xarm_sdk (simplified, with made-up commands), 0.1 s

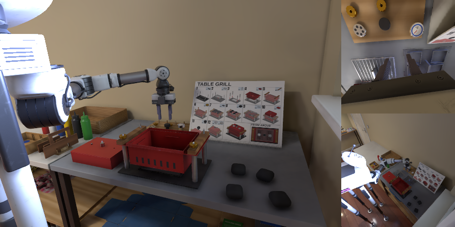R 800 77 108, 0 0 -100, 42 -91 0, 44. Base. Camera 34 -621 423, 73 63 -28, 64 -77 -6
arm.set_servo_cartesian([800.5, 76.9, 107.6, -179.9, 0.0, 24.7])
arm.set_gripper_position(339)
base.move(0.0, 0.0, 0.0)

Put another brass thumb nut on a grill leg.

arm.set_servo_cartesian([849.5, 106.3, 92.6, -179.8, 0.0, 31.5])
